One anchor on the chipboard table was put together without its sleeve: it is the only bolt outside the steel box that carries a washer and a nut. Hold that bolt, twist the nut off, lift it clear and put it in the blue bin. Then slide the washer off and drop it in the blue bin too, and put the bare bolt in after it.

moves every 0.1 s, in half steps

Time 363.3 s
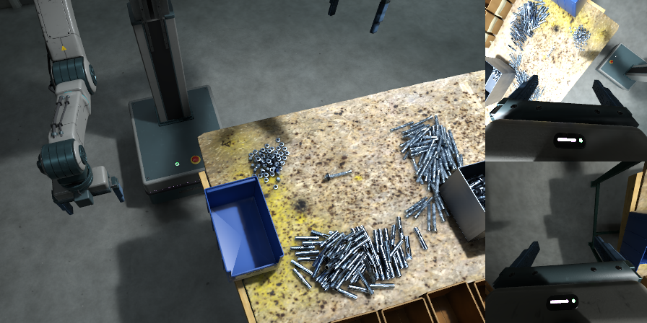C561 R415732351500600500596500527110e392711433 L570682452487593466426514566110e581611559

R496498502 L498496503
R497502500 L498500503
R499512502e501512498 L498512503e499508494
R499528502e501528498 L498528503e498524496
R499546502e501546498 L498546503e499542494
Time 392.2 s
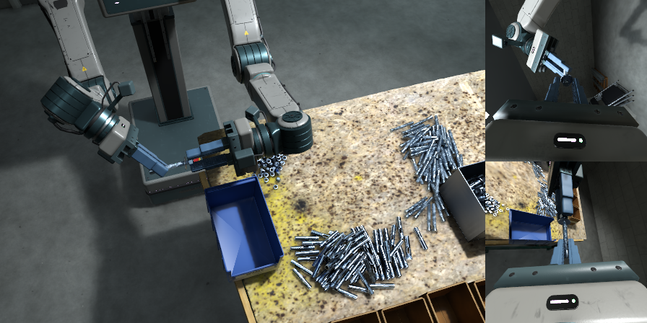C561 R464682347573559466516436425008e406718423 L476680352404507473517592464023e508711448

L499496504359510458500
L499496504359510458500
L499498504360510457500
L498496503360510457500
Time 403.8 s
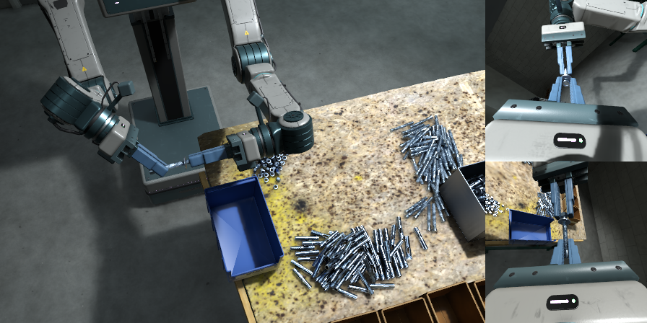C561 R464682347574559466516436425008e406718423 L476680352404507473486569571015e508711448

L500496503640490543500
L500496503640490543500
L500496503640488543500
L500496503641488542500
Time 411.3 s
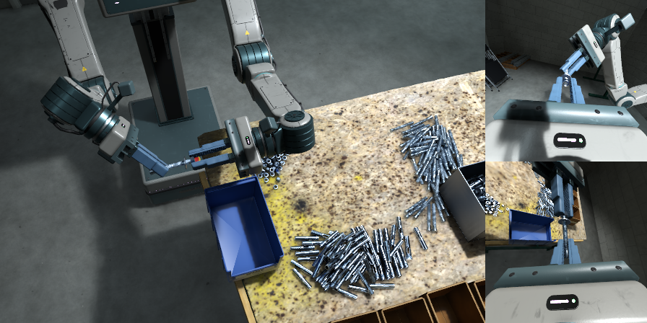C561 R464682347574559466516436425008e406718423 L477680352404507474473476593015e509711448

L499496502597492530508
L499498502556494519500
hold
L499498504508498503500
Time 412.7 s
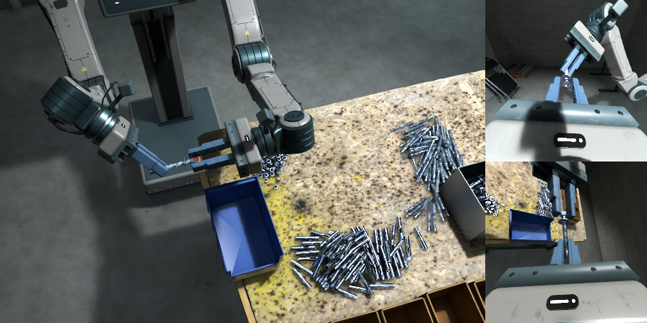C561 R464682347573559466517436425008e406718423 L476680352404507473475516595023e509712448

L500498503360510457500
L499496502359510456500
L499496502359510456500
L498496503359510458500
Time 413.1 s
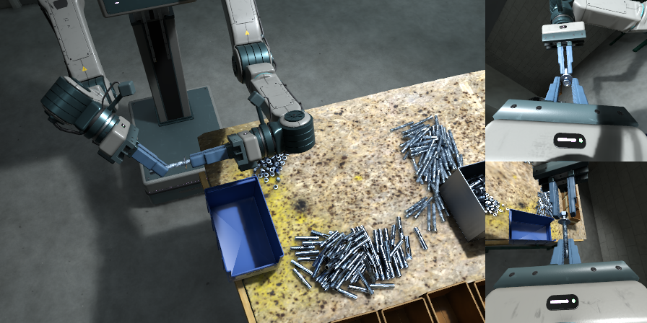C561 R464682347573559466517436425008e406718423 L477680352404507473490582556023e509711448

L498498503359512458500
L499498504360512457500
L499496504360510457500
L499496504360510457500
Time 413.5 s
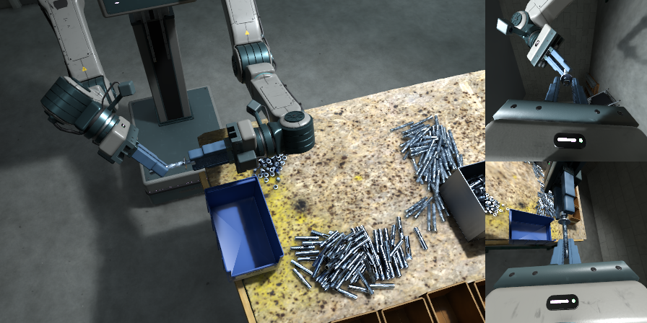C561 R464682347573559466517436425008e406718423 L477680352404507473509599493023e509711448

L499498504360510457500
L498498503359510456500
L498496503358510457500
L498496503359510458500
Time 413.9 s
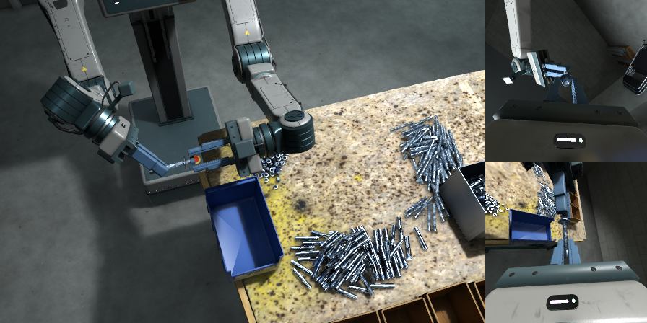C561 R464682347573559466517436425008e406718423 L477680352404507473527553420023e509712448

L498496503359510458500
L500498503360510457500
L500498503360510457500
L500496503360510457500
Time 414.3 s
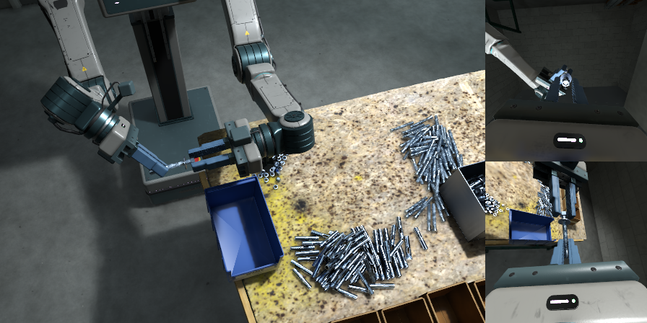C561 R464682347573559466517436425008e406718423 L477680352404507473525477406023e509712448

L499496504360510457500
L498496503359510458500
L498498503358510457500
L498498503366510459500
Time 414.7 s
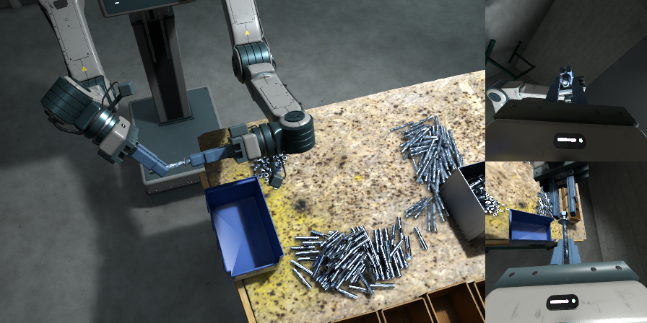C561 R464682347573559466517436425008e406718423 L477680352404507473510419442023e509711448

L498498503403506470500
L499496504443504483500
hold
L499496504491500498477
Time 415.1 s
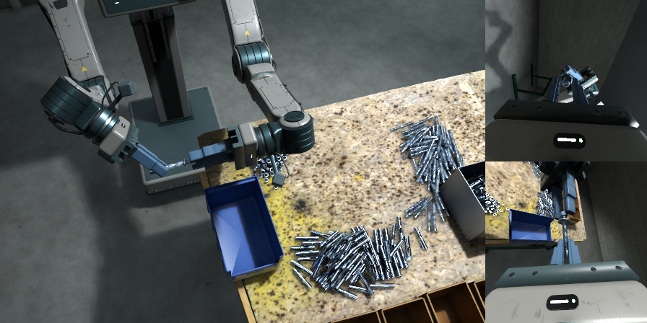C561 R464682347573559466517436425008e406718423 L476680352404507473496401489023e509712448

hold
hold
hold
hold
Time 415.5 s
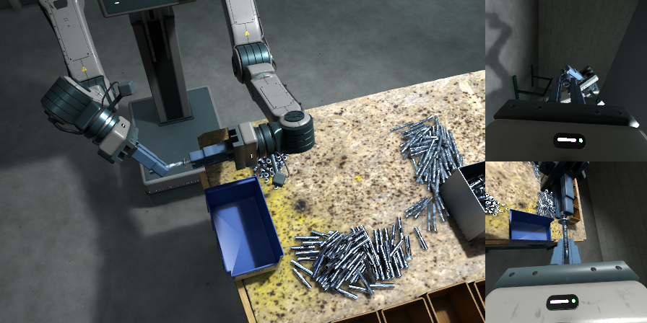C561 R464682347573559466516436425008e406718423 L477680352404507473496400491015e509712448

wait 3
L499496502543498512500
L499496502585494526500
L499496502620492536500
L499496504632490540500
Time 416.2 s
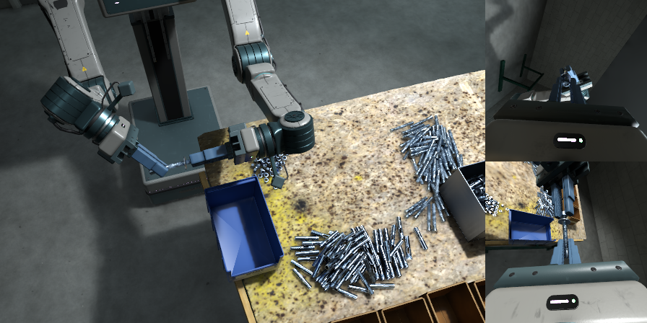C561 R464682347573559466516436425008e406718423 L477680352404507473505410457015e509711448

L499496504636490541500
L499496504638490542500
L498496503640490543500
L499496502640490543500
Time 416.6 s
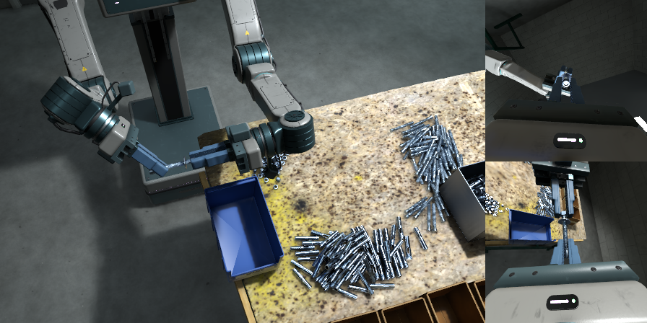C561 R464682347573559466516436425008e406718423 L477680352404507473521457412015e509712448

L499496502640488543500
L500496503641488542500
L499498504641488542500
L499498504640490543500
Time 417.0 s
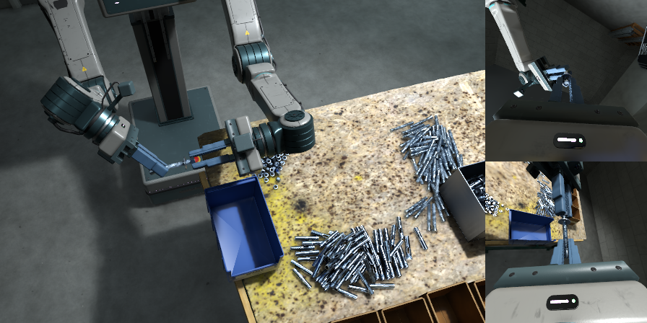C561 R464682347574559466516436425008e406718423 L477680352404508473527545415014e509711448

L498498503640490543500
L499496502640490543500
L499496502640490543500
L499496502641488542500
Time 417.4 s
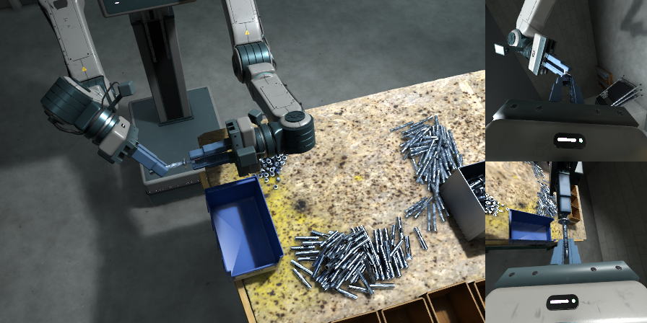C561 R464682347573559466516436425008e406718423 L477680352404507474514595473014e509711448

L499496504641488542500
L499496504641488542500
L499496504640488543500
L499498502640488543500
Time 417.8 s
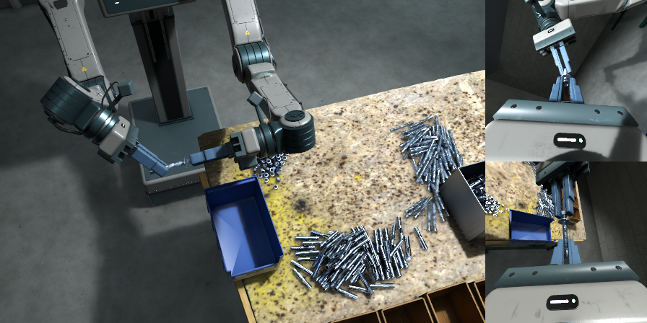C561 R464682347574558466516436425008e406718423 L477680352404508474496592540014e509711448

L499496502640490543500
L499496502640490543500
L499496504640488543500
L499496504640488543500
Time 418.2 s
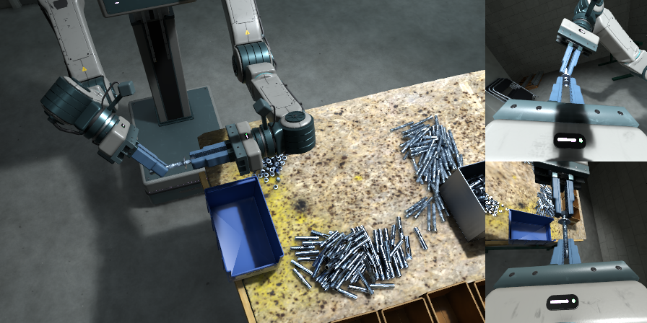C561 R464682347574559466516436425008e406718423 L477680352404507474477526594014e509711448

L499496504640488543500
L499496502634490541510
L499496502597492530500
L499496502557494517500
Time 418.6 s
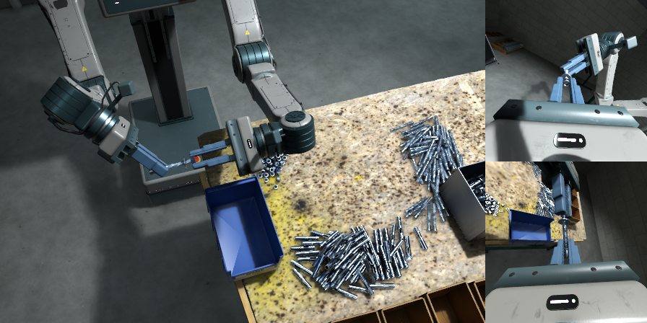C561 R464682347573559466516436425008e406718423 L477680352404507474474453584014e509711448

hold
hold
hold
hold
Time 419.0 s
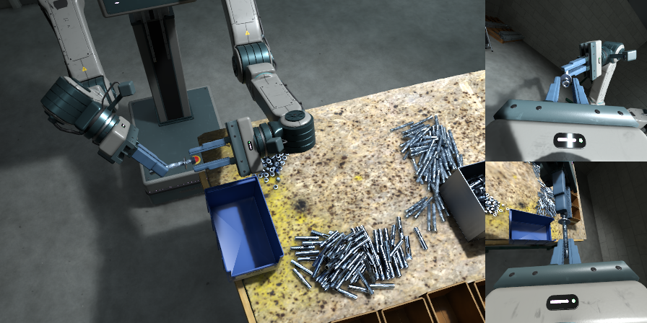C561 R464682347573559466517436425008e406718423 L477680352404507473474444578024e509712448

hold
L498498503457504488500
L498498503415508474500
L499498504380510464500
L499496504366510459500
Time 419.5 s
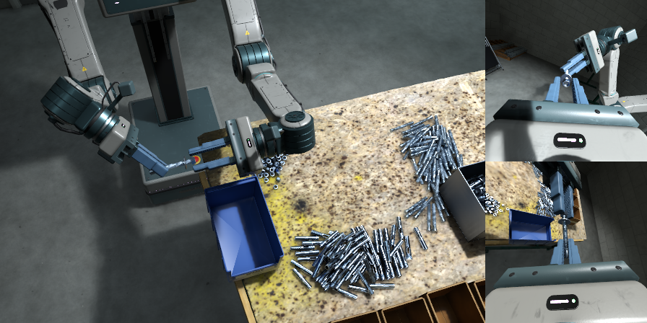C561 R464682347573559466517436425008e406718423 L477680352404507473473468591024e509711448

L499496504362510458500
L499496504360510457500
L498498503360510457500
L499498502359510458500
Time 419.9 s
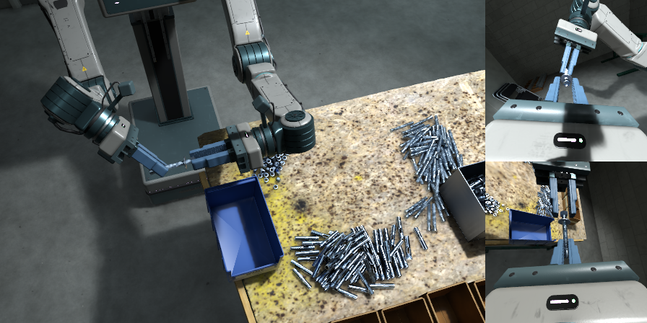C561 R464682347573559466517436425008e406718423 L477680352404507473481553583024e509711448

L499498502359510458500
L499496504359510458500
L499496504359510456500
L499498504359510456500
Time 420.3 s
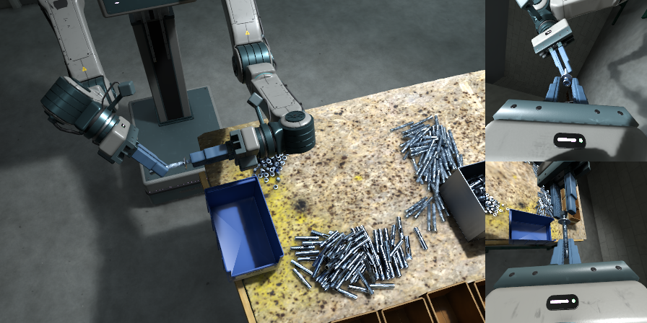C561 R464682347573559466517436425008e406718423 L477680352404507473498595531024e509712448

L498498503359510456500
L498496503360510457500
L498496503360510457500
L499496504360510457500
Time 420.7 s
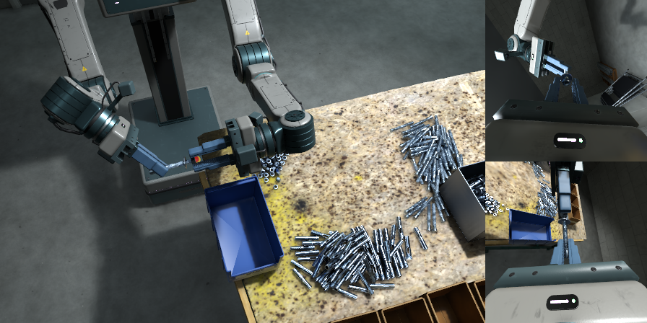C561 R464682347573559466517436425008e406718423 L477680352404507473521582447024e509712448

L499496504359510458500
L500496503359510458500
L499498502360510457500
L499498502360510457500
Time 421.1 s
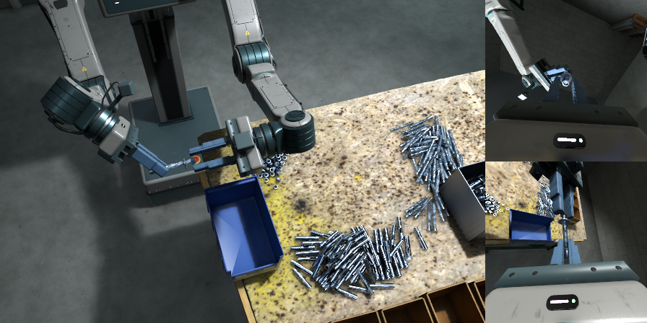C561 R464682347573559466517436425008e406718423 L477680352404507473528516405024e509712448

L498498503359510456500
L498496503359510456500
L499496504360510457500
L499496504359510458500
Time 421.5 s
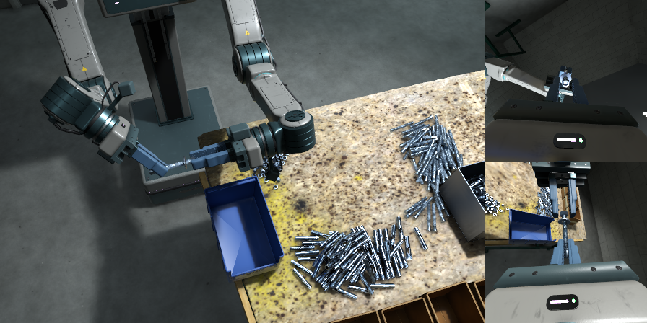C561 R464682347573559466517436425008e406718423 L477680352404507473518440422024e509712448

L499496504359510458500
L499498504366510459500
L498498503403506470500
L498498503443504483500
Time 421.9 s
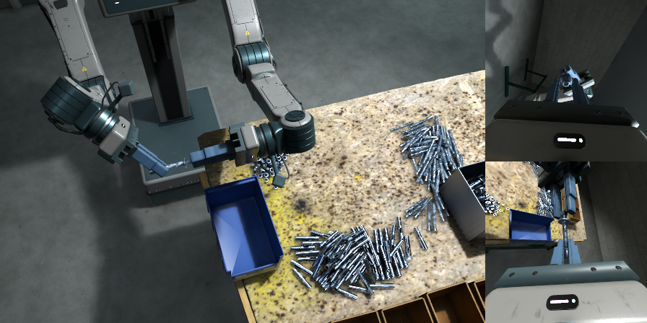C561 R464682347573559466517436425008e406718423 L477680352404507473498402481024e509712448

hold
L498496503492500497477
L500496503498500499500
hold
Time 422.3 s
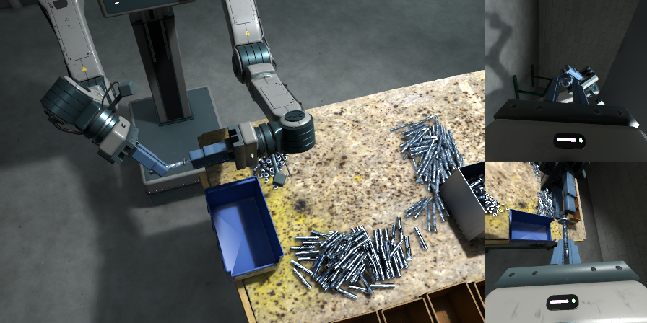C561 R464682347573559466517436425008e406718423 L477680352404507473495401491024e509712448

hold
hold
hold
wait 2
L498496503542496514500
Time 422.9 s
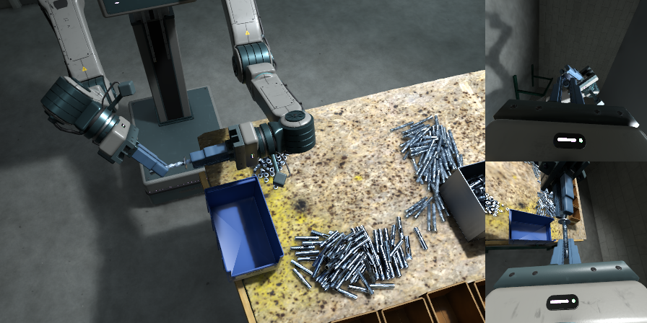C561 R464682347573559466516436425008e406718423 L477680352404507473496401490014e509712448

L498496503585494526500
L498496503620492536500
L499496504632490540500
L499496504636490541500
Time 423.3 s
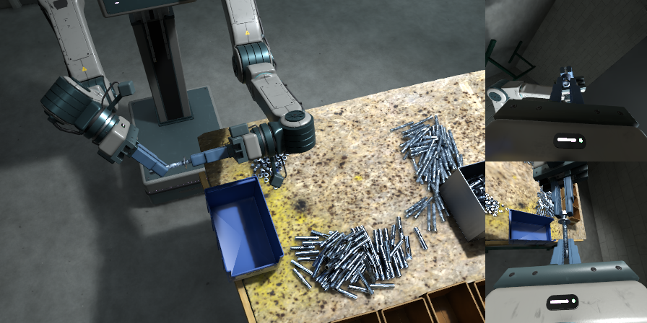C561 R464682347573559466516436425008e406718423 L477680352404507473510420441014e509711448

L499496504638490542500
L500496503640490543500
L499496502640488543500
L499496502640488543500
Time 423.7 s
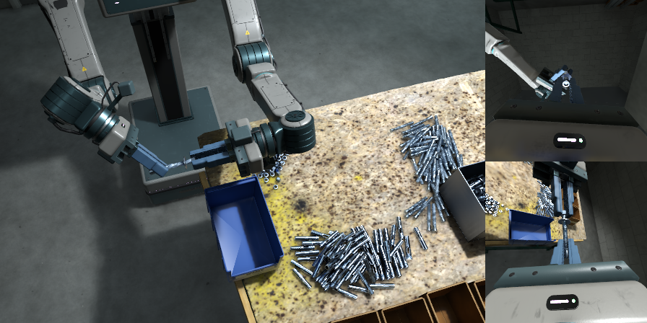C561 R464682347574558466516436425008e406718423 L477680352404507474526496404014e509711448

L499496502640488543500
L499496504640488543500
L499496504640488543500
L500496503640488543500
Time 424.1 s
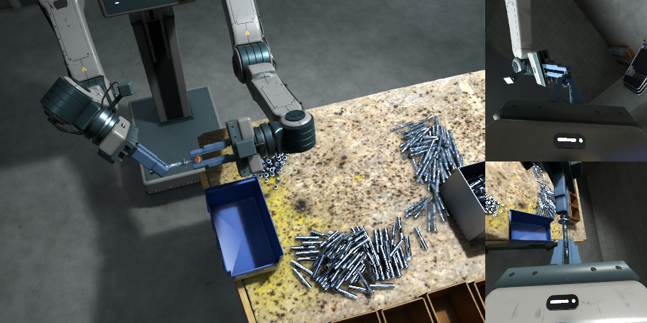C561 R464682347574558466516436425008e406718423 L477680352404507473525562425014e509712448

L499496502640490543500
L499496502640490543500
L499496502640490543500
L499496502641488542500
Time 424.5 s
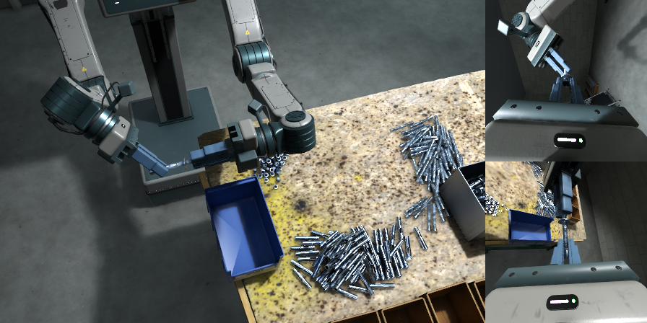C561 R464682347573559466516436425008e406718423 L477680352404507474507600502014e509711448

L500496503641488542500
L500496503641488542500
L500498503640488543500
L499498502640488543500
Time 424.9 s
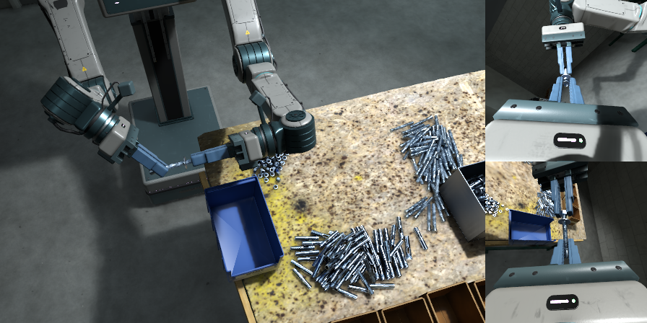C561 R464682347573559466516436425008e406718423 L477680352404507474486569571014e509711448

L499498502640488543500
L500496503640488543500
L502496504641488542500
L502496504641488542500
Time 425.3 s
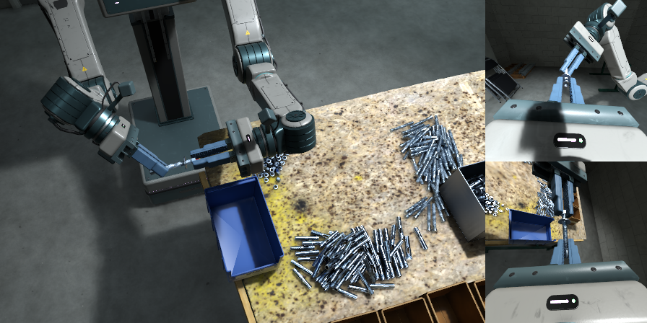C561 R464682347573559466516436425008e406718423 L477680352404507474473496596014e509711448

L504496505634490541500
L502498504597492530500
hold
hold
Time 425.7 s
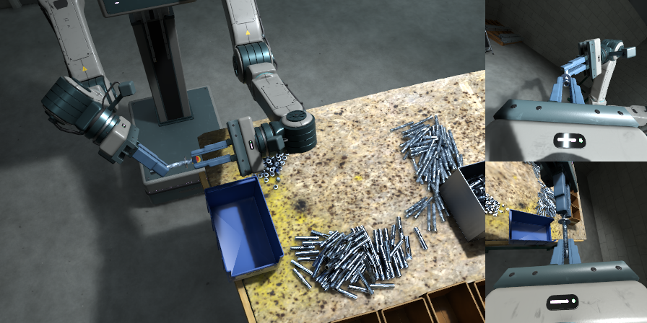C561 R464682347574559466517436425008e406718423 L477680352404507474474446580014e509711448

hold
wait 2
L500496503500500500510
L498496503494500498500
L496496502459502488500
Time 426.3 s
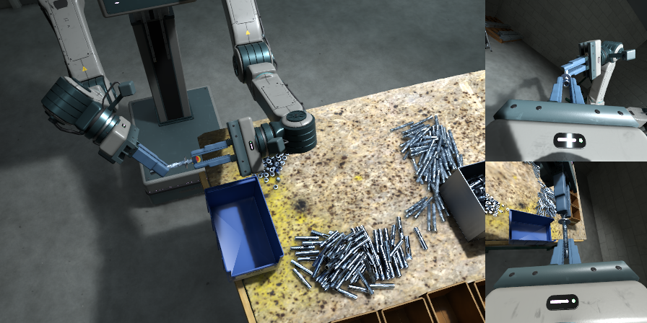C561 R464682347574559466517436425008e406718423 L477680352404507474474444579014e509711448

L496498502421504476500
L498498503389508465500
L498498503374508462500
L499496504370510461500
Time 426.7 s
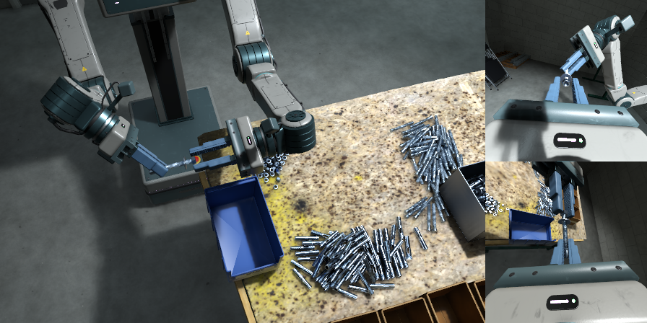C561 R464682347573559466517436425008e406718423 L477680352404507473473493596024e509712448

L498496503368510460500
L498496503368510460500
L498496503366510459500
L499498504368510460500
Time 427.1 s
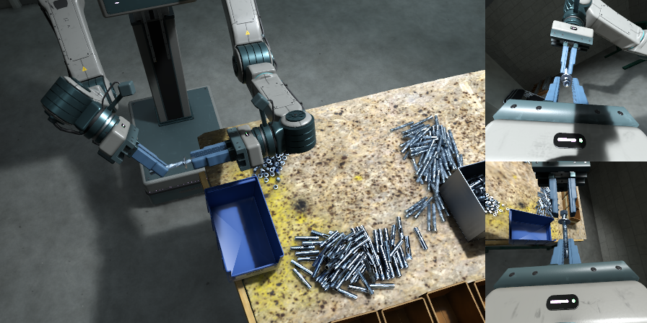C561 R464682347573559466517436425008e406718423 L477680352404507473484563576024e509711448

L499498504368510460500
L500498503368510460500
L500496503366510459500
L499496502366510459500
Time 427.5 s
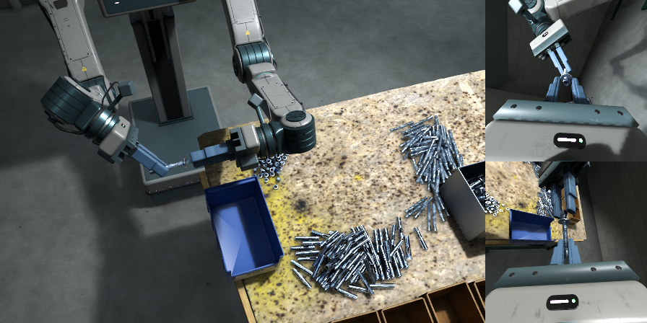C561 R464682347573559466517436425008e406718423 L477680352404507474504599514024e509711448

L498496503366510459500
L498498503368510460500
L498498503368510460500
L499498504368510460500
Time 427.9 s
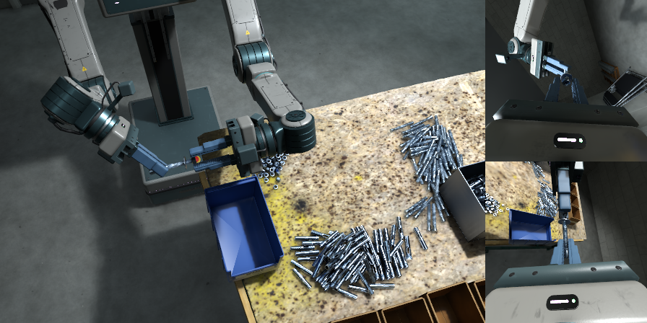C561 R464682347573559466517436425008e406718423 L477680352404507473522580444024e509711448

L499496504368510460500
L499496504368508460500
L498496503366508459500
L498498503366510459500
